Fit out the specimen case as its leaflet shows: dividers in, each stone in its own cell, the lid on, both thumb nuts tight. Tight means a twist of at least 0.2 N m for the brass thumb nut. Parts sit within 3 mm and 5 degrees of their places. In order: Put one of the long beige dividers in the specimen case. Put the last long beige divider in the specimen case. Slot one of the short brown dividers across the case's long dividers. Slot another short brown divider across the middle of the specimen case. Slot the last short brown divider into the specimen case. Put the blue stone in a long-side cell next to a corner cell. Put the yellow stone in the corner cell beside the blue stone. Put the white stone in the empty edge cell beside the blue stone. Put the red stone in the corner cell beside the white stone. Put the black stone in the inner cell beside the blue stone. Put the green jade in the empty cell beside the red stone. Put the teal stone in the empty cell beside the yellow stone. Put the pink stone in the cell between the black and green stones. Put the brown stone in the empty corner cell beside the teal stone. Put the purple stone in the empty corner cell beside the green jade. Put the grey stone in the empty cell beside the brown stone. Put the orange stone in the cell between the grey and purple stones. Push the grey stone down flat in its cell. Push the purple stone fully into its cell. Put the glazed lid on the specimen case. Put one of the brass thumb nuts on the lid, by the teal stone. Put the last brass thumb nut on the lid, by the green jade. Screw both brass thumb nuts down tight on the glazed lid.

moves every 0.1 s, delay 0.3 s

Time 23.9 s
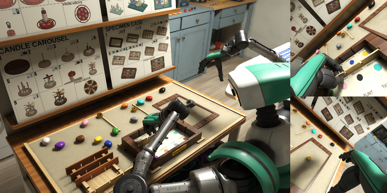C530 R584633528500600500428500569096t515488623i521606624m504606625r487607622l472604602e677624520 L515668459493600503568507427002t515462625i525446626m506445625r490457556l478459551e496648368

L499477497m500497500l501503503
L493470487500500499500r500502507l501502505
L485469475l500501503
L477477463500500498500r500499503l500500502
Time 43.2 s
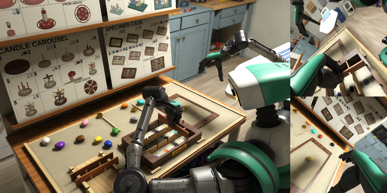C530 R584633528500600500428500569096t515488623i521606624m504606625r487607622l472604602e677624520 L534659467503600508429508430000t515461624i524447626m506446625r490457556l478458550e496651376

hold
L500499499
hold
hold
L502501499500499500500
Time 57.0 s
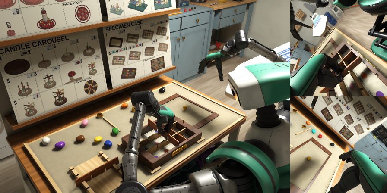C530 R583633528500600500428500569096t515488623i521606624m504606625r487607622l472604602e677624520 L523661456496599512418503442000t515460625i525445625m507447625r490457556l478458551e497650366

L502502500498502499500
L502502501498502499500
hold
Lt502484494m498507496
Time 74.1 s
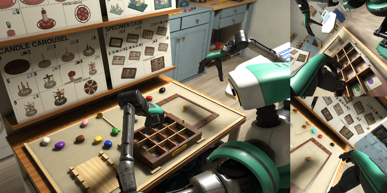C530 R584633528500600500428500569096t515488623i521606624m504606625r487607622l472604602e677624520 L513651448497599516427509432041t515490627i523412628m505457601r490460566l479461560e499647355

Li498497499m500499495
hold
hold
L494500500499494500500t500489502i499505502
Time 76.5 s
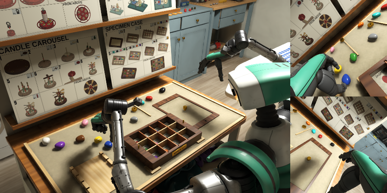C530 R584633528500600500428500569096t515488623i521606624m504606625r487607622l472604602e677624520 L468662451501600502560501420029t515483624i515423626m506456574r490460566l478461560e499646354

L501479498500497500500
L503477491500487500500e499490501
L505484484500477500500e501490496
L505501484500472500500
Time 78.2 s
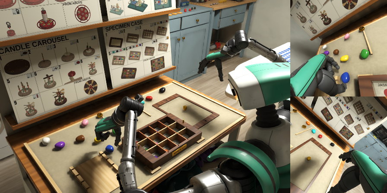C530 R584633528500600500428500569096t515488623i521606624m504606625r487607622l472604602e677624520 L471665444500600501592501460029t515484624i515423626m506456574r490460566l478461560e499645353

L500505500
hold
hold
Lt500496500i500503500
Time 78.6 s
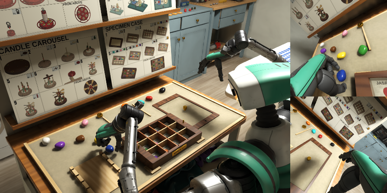C530 R584633528500600500428500569096t515488623i521606624m504606625r487607622l472604602e677624520 L471671444500600502592501460029t515484624i515423626m506456574r490460566l478461560e500646351

L500501500t500494500i500505500
Lt500494500i500505500
Lt500495500i500506500
Lt500496500i500506500
Lt500496500i500506500
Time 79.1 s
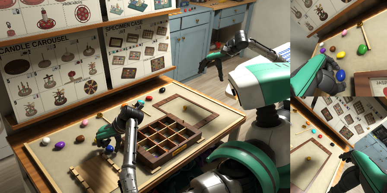C530 R584633528500600500428500569096t515488623i521606624m504606625r487607622l472604602e677624520 L471672444500600502592501460022t515479624i515427626m506456574r490460566l478461560e500647351

Lt500496500i500506500
Lt500498499i500503499
L500498499t501494498i501507498m500500499r500500498l501500499
L500496499t501490498i502511497m500500497r500500497l501500497
L501488499t501488497i501511497
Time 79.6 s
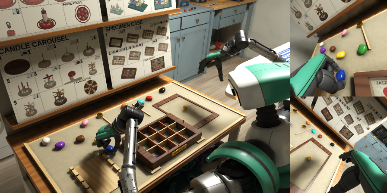C530 R584633528500600500428500569096t515488623i521606624m504606625r487607622l472604602e677624520 L471672444500600502592501460017t515475625i515431626m506456574r490460566l478461560e500646351

L501478500500501500500i501511497m500500497r500500497l501500497
L504465502500507500500m500500497r500500497l501499497
L509459506500514500500m500500497r500500497e497488507
L522464514499521500500m500500497r500500497l500500498
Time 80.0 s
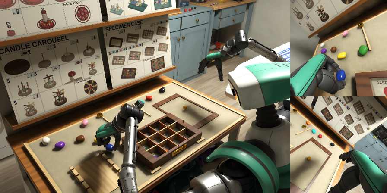C530 R583633528500600500428500569096t515488623i521606624m504606625r487607622l472604602e677624520 L471667444500600502591501460015t515475624i515433625m506456571r490460563l479461557e500646351

L534475521499526500500m500500497r500500497l500500498
L542488526500529499500
L544496528500529499500m500500497r500499498l500499498
L545500529500529499500
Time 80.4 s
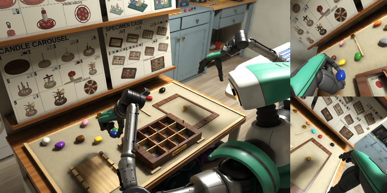C530 R584632528500600500428500569096t515488623i521606624m504606625r487607622l472604602e677624520 L479653449500600501577501436015t515475624i515433625m506456567r490460560l479461554e498642356

L545500529500529499500e495501521
L546500529500529499500m500499498r499499499l500499499
L545501528500529500500
L542506527500528500500
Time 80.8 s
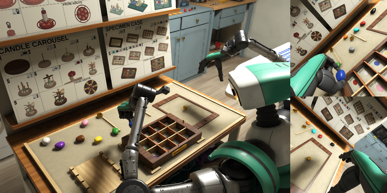C530 R584633528500600500428500569096t515488623i521606624m504606625r487607622l472604602e677624520 L498653460501600500545500410015t515475624i515433625m506456564r490459558l479460552e497643364

L537511524500525499500r500499499l500499499
L525515516500519499500
L513515508500513499500
L504510502501507499500
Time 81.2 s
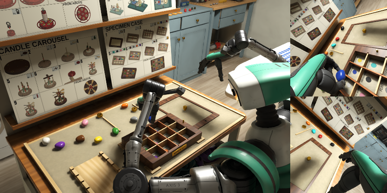C530 R584632528500600500428500569096t515488623i521606624m504606625r487607622l472604602e677624520 L514654470501600499511499401016t515475624i515433625m506455563r490459557l478459551e496644372

hold
hold
L501499500500500500500
L501501500
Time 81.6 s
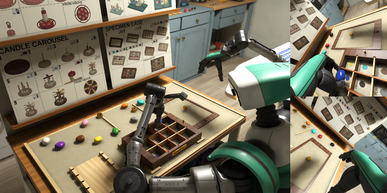C530 R583633528500600500428500569096t515488623i521606624m504606625r487607622l472604602e677624520 L519659473502600500494500400016t515475624i515433625m506455563r490458556l478458551e496648376

L501505501
L500511501
L500513501
L500513500
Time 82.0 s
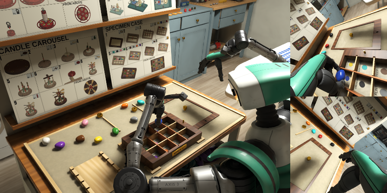C530 R584633528500600500428500569096t515488623i521606624m504606625r487607622l472604602e677624520 L519660473502600500494500400016t515475624i515433625m506455563r490458556l478458551e496648376

L500511500
L500509500
L500505500
hold
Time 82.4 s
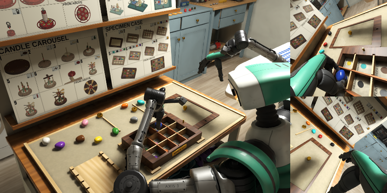C530 R584633528500600500428500569096t515488623i521606624m504606625r487607622l472604602e677624520 L519665473502600500494500400016t515475624i515433625m506455563r490458556l478458551e496651375

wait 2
Lt500494499i501506499
L500498499t499500500i500501500
Lt500501500i500499500
L501498500t500502500i500498500
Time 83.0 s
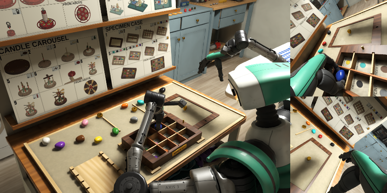C530 R584633528500600500428500569096t515488623i521606624m504606625r487607622l472604602e677624520 L519667473502600500494500400016t515475624i515433625m506455563r490458556l478458551e496652375

L501497500t501502500i500498500
L500494500i500498500m500500501r500500501l500500501
L500486500500499501500t500501500i500498500m500501505r500501504l500502504e499491503
L498478499500497501500t500501500i500498500m500502507l500501503e498487505
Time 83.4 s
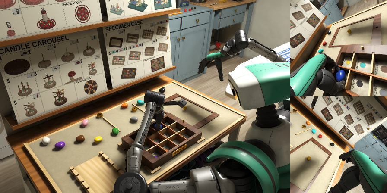C530 R584633528500600500428500569096t515488623i521606624m504606625r487607622l472604602e677624520 L519666473502600500494500400018t515476624i515431625m506455563r490458556l478458551e496651375

L486472495500490500500m500502508r500501507l500501504e498485500
L471473491500482500500m500500506
L457480488500477500500m500499504r500500504l501502504
L450491486500475500500r500500502
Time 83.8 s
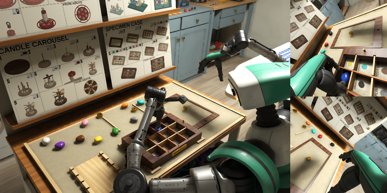C530 R584633528500600500428500569096t515488623i521606624m504606625r487607622l472604602e677624520 L519660473501600500497500400020t515478624i515428625m506457568r490459560l478459554e496647376

L447497485500475501500m500500502r500500502l501501503
L446498485500475501500
L446499485500475501500
L447499485500475501500
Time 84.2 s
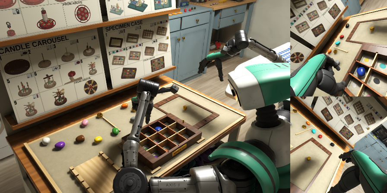C530 R584632528500600500428500569096t515488623i521606624m504606625r487607622l472604602e676624520 L500653468502600500530500405021t515478624i515428625m506456573r490460565l478461558e496644370

L447500485500475501500e501495495
L447502486501475501500
L451510487501476501500
L459519489500477501500
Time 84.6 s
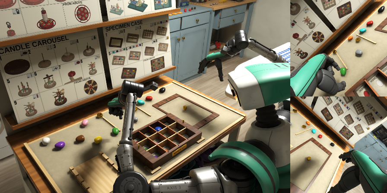C530 R584633528500600500428500569096t515488623i521606624m504606625r487607622l472604602e677624520 L478653463501600501561500421021t515478624i515428625m507457574r490459566l479461559e496643367

L474523493500482501500
L488521497500488501500
L497513499500494501500
hold
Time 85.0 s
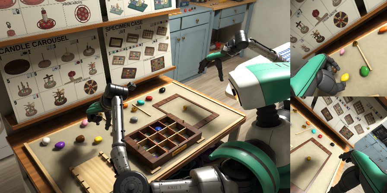C530 R583633528500600500428500569096t515488623i521606624m504606625r487607622l472604602e677624520 L459658458501600501584500446021t515478624i515428625m507457574r490459566l479461559e496644368

hold
hold
L501503501t500503500i500498500
L501506502
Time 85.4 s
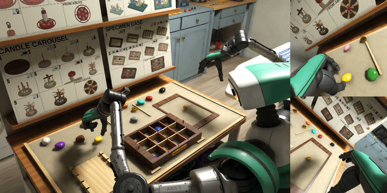C530 R584632528500600500428500569096t515488623i521606624m504606625r487607622l472604602e677624520 L457662458500600502588501453021t515478624i515428625m507457574r490459566l479461559e496645367

L501511502i500498500
L501515501
L501518500
L500517500
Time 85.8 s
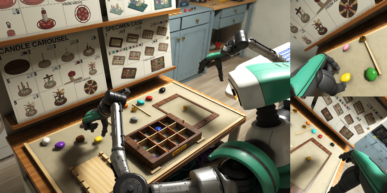C530 R584633528500600500428500569096t515488623i521606624m504606625r487607622l472604602e677624520 L457665458500600502588501452025t515481624i515426626m507457574r490459566l479461559e496646367

L500511500
L500507499
hold
hold
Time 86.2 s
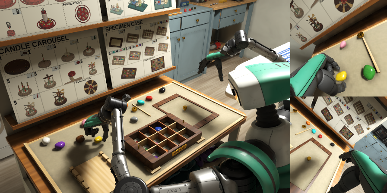C530 R583633528500600500428500569096t515488623i521606624m504606625r487607622l472604602e677624520 L457672458500600501588501452025t515481624i515425626m507457574r490459566l479461559e497648366

hold
L500500500t500495500i500505500
hold
Lt500495500i500505500
L500500500t500496500i500506500
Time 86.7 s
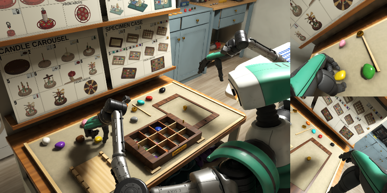C530 R584633528500600500428500569096t515488623i521606624m504606625r487607622l472604602e677624520 L457672458500600501588501452024t515480624i515426626m507457574r490459566l479461559e497648366

Lt500497500i500506500
Lt500497500i500506500
Lt500496500i500506500
Lt499500500i500502499
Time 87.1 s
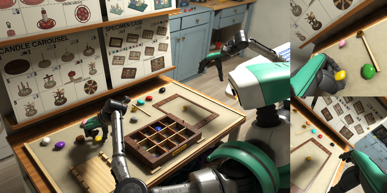C530 R584633528500600500428500569096t515488623i521606624m504606625r487607622l472604602e677624520 L457673458500600501588501452016t515475624i515432626m507457574r490459566l479461559e497649366

L501499500t500496499i501506498m500500499r500500499
L501496500t501491498i502510497m500500497r500500497l500500498
L500486500t501488497i501512497l501500497e499492502
L501475500500501500500i501511497m500500497r500500497
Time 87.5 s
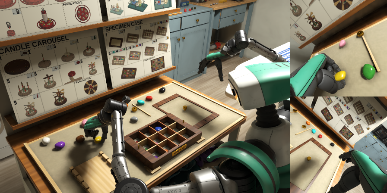C530 R584633528500600500428500569096t515488623i521606624m504606625r487607622l472604602e677624520 L457673458500600501588501452014t515475624i515436625m507457574r490459566l479461559e497649366

L506462501499507500500t501488497i501511497m500500497r500500497l501499497
L514455504499513500500m500500497r500500497
L529462510500518500500m500500497r500500497l500500498
L544477516500521500500m500500497r500500497l500500498
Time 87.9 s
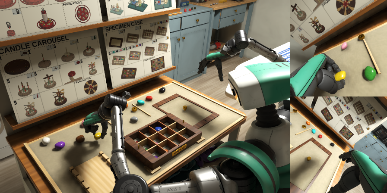C530 R584633528500600500428500569096t515488623i521606624m504606625r487607622l472604602e677624520 L458664458500600501586501449012t515473624i515437625m507457571r490460562l479461556e496645367

L553490518499522499500
L555496519500522499500m500500497r500499497l500499498e499499506
L556500520500523499500e499500508
L556500520500523499500m500500497e499501512
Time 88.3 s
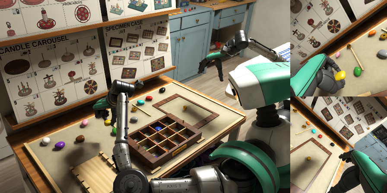C530 R584633528500600500428500569096t515488623i521606624m504606625r487607622l472604602e677624520 L474652464500600501569500427012t515473624i515436625m507456567r490460559l479460553e496643370

L556500520500523499500m500499498r500499499l500499499e499502516
L556500520500522499500e499502519
L555501520500522499500e500502523
L554501519500522499500m500499499r499499499e501502525
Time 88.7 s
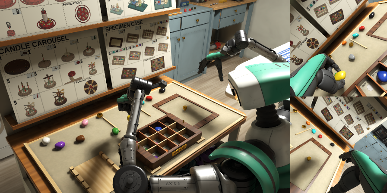C530 R583632528500600500428500569096t515488623i521606624m504606625r487607622l472604602e677624520 L494652470501600500546500411012t515473624i515436625m507456564r490459557l479459552e495643373

L552505518500522499500e502504525
L548510517500521499500e502506524
L533515512500516499500
L518517506500511499500
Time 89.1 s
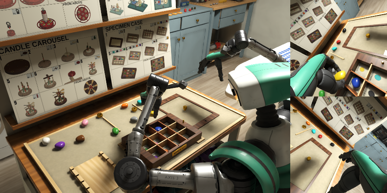C530 R584632528500600500428500569096t515488623i521606624m504606625r487607622l472604602e677624520 L520653479502600500511500401012t515473624i515436625m507455563r490458556l478458551e496644384

L507511502500506500500
L502504500500502500500
hold
hold
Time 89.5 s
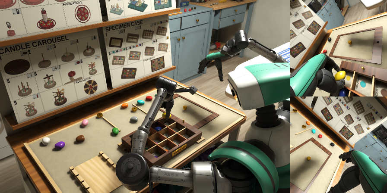C530 R583633528500600500428500569096t515488623i521606624m504606625r487607622l472604602e676624520 L530659482502600499494499400012t515473624i515436626m507455563r490457556l478458551e497647389

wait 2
L500506501
L500512502501499500500
L500516501
L500516500
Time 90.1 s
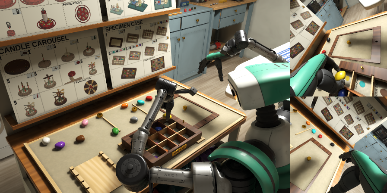C530 R584632528500600500428500569096t515488623i521606624m504606625r487607622l472604602e676624520 L530660482502600499494499400012t515473624i515436626m507455563r490457556l478458551e497648388

L500513500
L500510500
L500505500
hold
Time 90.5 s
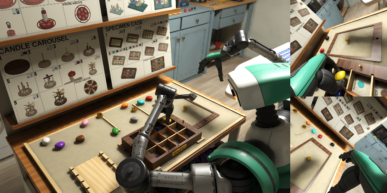C530 R583633528500600500428500569096t515488623i521606624m504606625r487607622l472604602e676624520 L530666483502600500495500400012t515473624i515436626m507455563r490457556l478458551e497650387

hold
Lt500492498i501509497
L501499500t500497499i500503499
L500498500t500501500i500499500
Lt500501500i500498500
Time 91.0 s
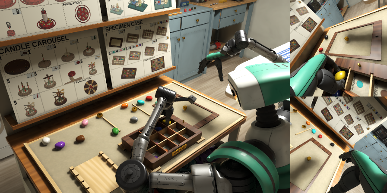C530 R584633528500600500428500569096t515488623i521606624m504606625r487607622l472604602e676624520 L530668483502600500495500400013t515473624i515436625m507455563r490457556l478458551e497651386

L500497500t500501500i500498500
L501494500t500503500i500496500m500500501r500500501l500500501
L500485499500499500500i500495500m500501505r500502503l500501504
L497476499500497500500t500501500m500501506r500502506l500501503
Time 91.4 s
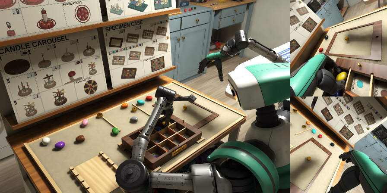C530 R584633528500600500428500569096t515488623i521606624m504606625r487607622l472604602e676624520 L530667483502600500495500400015t515474624i515435625m507455563r490457556l478458551e497651387

L484470495502490499500m499500506r500501504l501502505
L469471491504483498500m499500506l500500503
L454480487505479498500m500500502r500500502l500500503e498491475
L446491486505478498500m500500502l500500502
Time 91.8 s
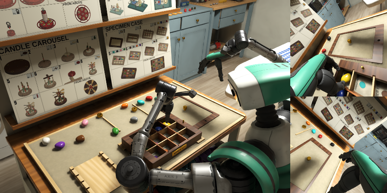C530 R584633528500600500428500569096t515488623i521606624m504606625r487607622l472604602e676624520 L529660483502600500498500400019t515477624i515430625m507456568r490459560l478459554e497649388

L443497485505477498500m500500502r500500502
L443500485505477497500m500501503r500500502
L443500485505477498500m500500502r500500502l501500501
L444499485505477498500r500500502
